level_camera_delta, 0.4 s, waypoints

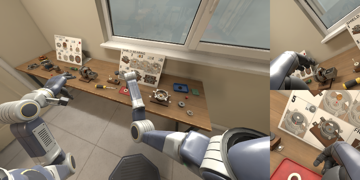R -56 553 553, -25 97 8, 31 0 95, 27, tips 15 17 124, 15 76 125, 6 43 74, -10 40 66, -21 39 59. L -342 356 341, -3 84 54, 4 55 -84, 96, tips 15 12 123, 21 -106 124, 4 -106 125, -13 -107 122, -28 -104 102. Base. Camera 640, 0 74 67, 100 0 0

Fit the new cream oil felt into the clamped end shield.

R473557506498497492500t500500500i500500500m500500500r500500500l500500500 L500500500 B500500500
